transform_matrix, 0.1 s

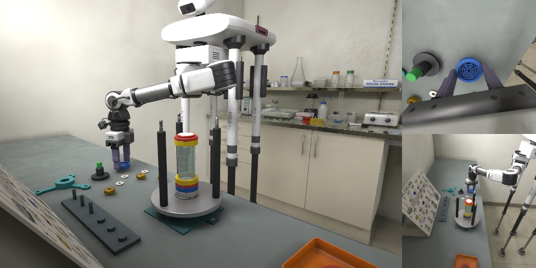R 628 7 28, 1 0 -100, -89 -45 -1, 55. Base. Camera 1073 735 302, -76 -62 -20, -63 78 0
matrix: 0.450 -0.893 0.009 0.628 -0.893 -0.450 -0.003 0.007 0.007 -0.006 -1.000 0.028; gripper: 0.055
base: 0.000 0.000 0.000

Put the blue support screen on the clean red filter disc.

matrix: 0.451 -0.892 0.007 0.628 -0.893 -0.451 -0.002 0.011 0.005 -0.006 -1.000 0.075; gripper: 0.046
